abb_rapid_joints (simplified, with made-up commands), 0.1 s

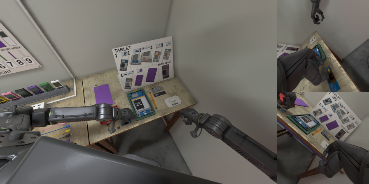R joints 12 60 -46 126 32 -49 26, 397 -175 63, 4 3 -100, 83 56 5, 3, tips 14 28 90, 15 51 92, 5 36 62, -8 34 56, -18 32 50. L joints 26 59 -73 125 29 -38 19, 339 120 23, 3 -4 -100, -58 81 -5, 2, tips 15 -29 90, 15 -50 92, 6 -37 62, -8 -34 56, -18 -33 50. Torso joints 781. Base. Head 13 54. Camera 123 17 642, 57 13 -81, 22 -97 0
T_ROB_R: MoveAbsJ [12.1,59.6,-45.5,126.1,31.6,-48.7,26.2], v10, fine, tool0;
T_ROB_R: g_MoveTo 3.2;
T_ROB_R: Set_thumb [14.3,27.7,90.4];
T_ROB_R: Set_index [15.4,51.1,92.0];
T_ROB_R: Set_middle [4.8,36.0,61.7];
T_ROB_R: Set_ring [-8.2,33.9,55.5];
T_ROB_R: Set_little [-18.2,32.4,49.6];
T_ROB_L: MoveAbsJ [26.3,59.4,-72.7,124.9,29.4,-37.9,19.2], v10, fine, tool0;
T_ROB_L: g_MoveTo 1.9;
T_ROB_L: Set_thumb [14.9,-28.9,90.0];
T_ROB_L: Set_index [15.1,-50.0,91.6];
T_ROB_L: Set_middle [5.6,-36.8,62.0];
T_ROB_L: Set_ring [-8.3,-33.8,55.6];
T_ROB_L: Set_little [-18.1,-32.7,49.6];
Set_torso [781.5];
Set_base [0.0,0.0,0.0];
Set_head [12.9,54.4];

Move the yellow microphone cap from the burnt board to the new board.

T_ROB_R: g_MoveTo 3.1;
T_ROB_R: Set_thumb [14.2,27.7,90.4];
T_ROB_R: Set_index [15.4,50.8,92.0];
T_ROB_R: Set_middle [4.8,36.1,61.9];
T_ROB_R: Set_ring [-8.2,33.9,55.6];
T_ROB_R: Set_little [-18.0,32.4,49.7];
T_ROB_L: MoveAbsJ [25.8,59.6,-72.8,124.4,29.2,-37.1,19.2], v50, fine, tool0;
T_ROB_L: g_MoveTo 1.8;
T_ROB_L: Set_thumb [14.8,-29.3,89.9];
T_ROB_L: Set_middle [5.6,-36.3,62.1];
T_ROB_L: Set_ring [-8.4,-33.6,55.0];
T_ROB_L: Set_little [-17.9,-32.7,49.6];
Set_base [0.1,0.0,0.0];
